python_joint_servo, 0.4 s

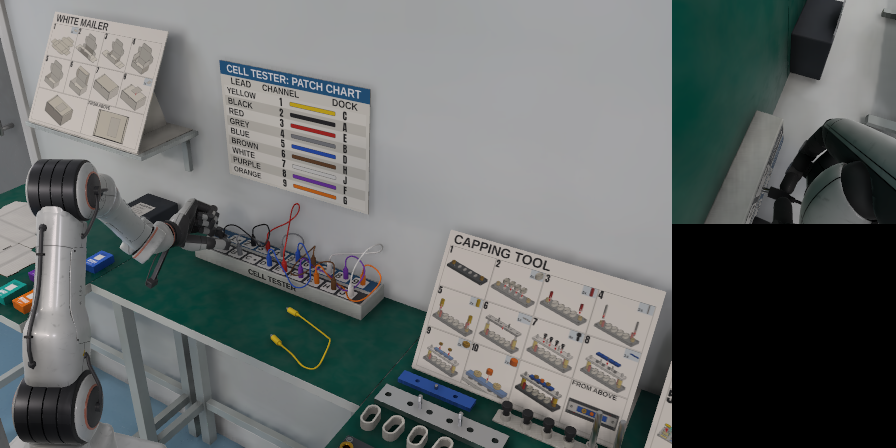R joints -14 24 114 -149 41 66, 781 30 74, 60 -70 -40, 76 65 0, 0, tips 25 53 154, 26 81 156, 9 64 89, -14 61 80, -31 60 72. Torso joints 380. Base. Camera -620 -691 983, 83 26 -49, 29 -96 -1
arm.servo_j([-0.241, 0.421, 1.983, -2.597, 0.715, 1.151])
arm.gripper.move(0.000)
arm.move_thumb(0.025, 0.053, 0.154)
arm.move_index(0.026, 0.081, 0.156)
arm.move_middle(0.009, 0.064, 0.089)
arm.move_ring(-0.014, 0.061, 0.080)
arm.move_little(-0.031, 0.060, 0.072)
torso.move(0.380)
base.move(0.000, 0.000, 0.000)

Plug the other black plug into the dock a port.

arm.servo_j([-0.239, 0.427, 1.980, -2.604, 0.716, 1.157])
arm.move_thumb(0.026, 0.063, 0.150)
arm.move_index(0.028, 0.071, 0.151)
arm.move_ring(-0.014, 0.062, 0.079)
arm.move_little(-0.030, 0.059, 0.072)
